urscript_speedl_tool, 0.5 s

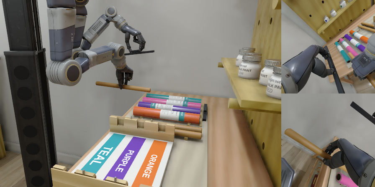R -93 299 1110, 2 100 5, 29 -6 96, 18, tips 15 29 124, 24 62 125, 6 62 125, -10 43 56, -22 41 51. L -26 111 1180, 16 99 -5, -93 17 32, 41, tips 14 -19 124, 24 -75 126, 6 -75 125, -10 -43 55, -22 -42 50. Base. Camera 395, 1 29 96, 100 -2 0

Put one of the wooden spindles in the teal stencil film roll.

speedl(in_tool([0.080, 0.072, 0.095, -0.01, 0.00, 0.00]), a=5) # right
rq_move(246) # right
set_thumb([0.000, 0.000, 0.000]) # right
set_index([0.000, 0.000, 0.000]) # right
set_middle([0.000, 0.000, 0.000]) # right
set_ring([0.000, 0.000, 0.000]) # right
set_little([0.000, 0.000, 0.000]) # right
speedl(in_tool([-0.019, 0.005, -0.019, 0.01, -0.01, -0.18]), a=5) # left
rq_move(183) # left
set_thumb([0.000, 0.000, 0.000]) # left
set_index([0.000, 0.000, 0.000]) # left
set_middle([0.000, 0.000, 0.000]) # left
set_ring([0.000, 0.000, 0.000]) # left
set_little([0.000, 0.000, 0.000]) # left
set_base([0.000, 0.000, 0.000])
